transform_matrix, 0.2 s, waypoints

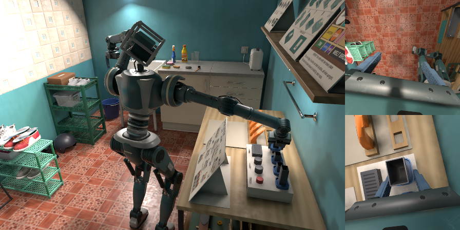R 220 -770 103, 45 11 -89, 25 -97 0, 56. L 314 474 412, 0 0 -100, 0 -100 0, 110. Base. Camera -1076 -849 870, 78 46 -43, 49 -87 -3
right matrix: 0.859 0.250 0.446 0.220 0.222 -0.968 0.115 -0.770 0.460 0.000 -0.888 0.103; gripper: 0.056
left matrix: 1.000 -0.002 0.000 0.314 -0.002 -1.000 0.002 0.474 0.000 -0.002 -1.000 0.412; gripper: 0.110
base: 0.000 0.000 0.000

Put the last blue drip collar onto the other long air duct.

right matrix: 0.861 0.250 0.443 0.219 0.219 -0.968 0.121 -0.771 0.459 -0.008 -0.888 0.085; gripper: 0.046
